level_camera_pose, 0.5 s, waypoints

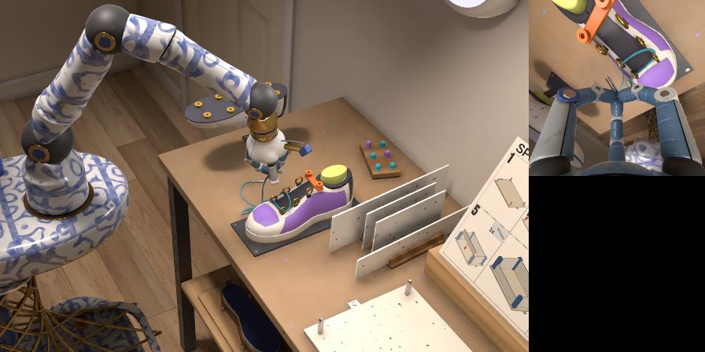R 36 1181 1407, 12 96 24, -74 25 -63, 1, tips 0 -9 133, 10 5 133, -4 3 132. Base. Camera 1313, 1 65 76, 100 -2 0
R509795602512596524426525437001t500500500i500500500m500500500 B500500500

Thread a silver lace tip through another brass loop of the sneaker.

R515800599521588542402520505000t500508494i487493491m510494491
